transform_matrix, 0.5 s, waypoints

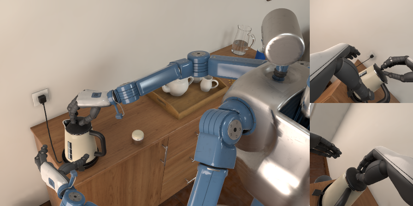R 646 527 1053, 30 33 -90, 59 67 44, 12, tips 22 49 177, 30 83 178, 6 82 175, -18 84 173, -39 87 155. L 554 644 1000, 64 -75 -17, -76 -65 -1, 136, tips 22 25 170, 29 -157 172, 5 -159 173, -18 -158 168, -40 -155 141. Camera -334 979 2039, 57 -53 -64, -64 -77 7
right matrix: -0.748 0.592 0.299 0.646 0.663 0.672 0.328 0.527 -0.007 0.444 -0.896 1.053; gripper: 0.012; thumb: 0.022 0.049 0.177; index: 0.030 0.083 0.178; middle: 0.006 0.082 0.175; ring: -0.018 0.084 0.173; little: -0.039 0.087 0.155
left matrix: 0.104 -0.759 0.643 0.554 -0.138 -0.651 -0.746 0.644 0.985 -0.011 -0.172 1.000; gripper: 0.136; thumb: 0.022 0.025 0.170; index: 0.029 -0.157 0.172; middle: 0.005 -0.159 0.173; ring: -0.018 -0.158 0.168; little: -0.040 -0.155 0.141

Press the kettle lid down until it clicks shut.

right matrix: -0.747 0.607 0.272 0.646 0.665 0.678 0.312 0.521 0.005 0.414 -0.910 1.084; gripper: 0.022; thumb: 0.022 0.045 0.177; index: 0.030 0.088 0.178; middle: 0.006 0.095 0.184; ring: -0.018 0.089 0.173; little: -0.039 0.092 0.155
left matrix: 0.105 -0.759 0.643 0.556 -0.137 -0.651 -0.746 0.646 0.985 -0.009 -0.172 0.998; thumb: 0.022 0.025 0.169; index: 0.030 -0.157 0.172; ring: -0.018 -0.159 0.168; little: -0.040 -0.156 0.140
